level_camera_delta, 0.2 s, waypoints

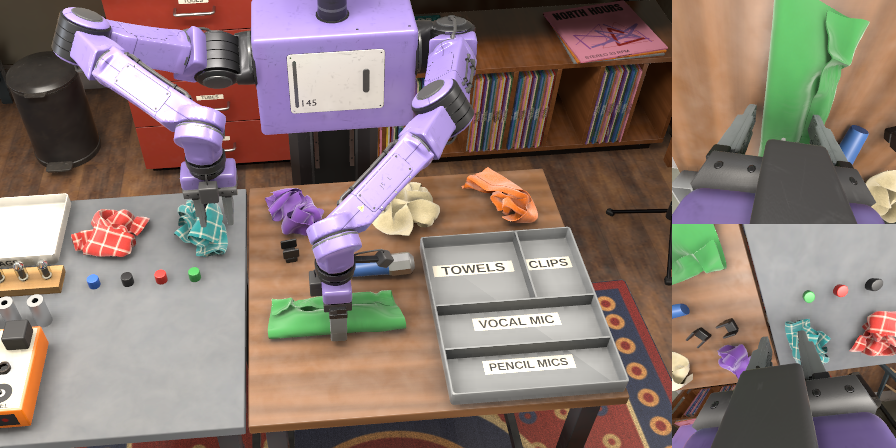R -247 1044 1025, 0 100 -1, -100 0 -9, 39. L -25 1153 874, 0 100 0, -7 0 100, 76. Base. Camera 1177, -2 72 69, 100 2 0

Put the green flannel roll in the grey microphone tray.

R500500500 L500507497500500500494 B500500500
